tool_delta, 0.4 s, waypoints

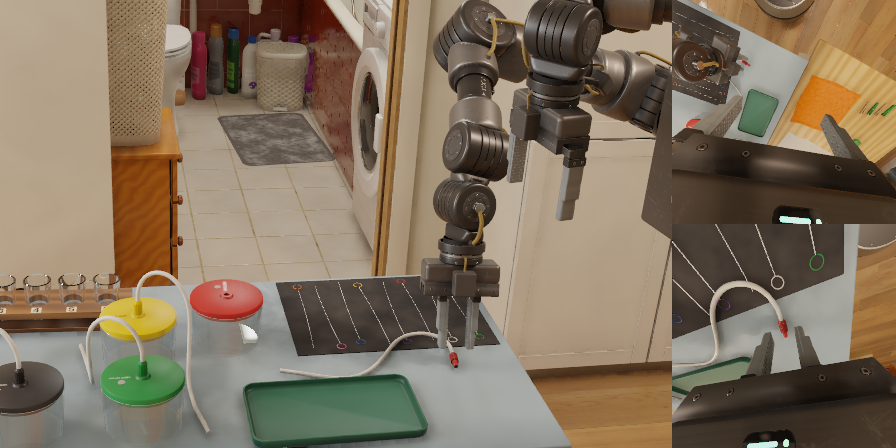R 229 867 1441, 1 97 -26, 100 0 6, 30. L 290 558 1301, 0 100 0, 37 0 -93, 110. Camera 904, 2 43 90, 100 -6 0

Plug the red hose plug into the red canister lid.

R508500507500500500497 L500500500
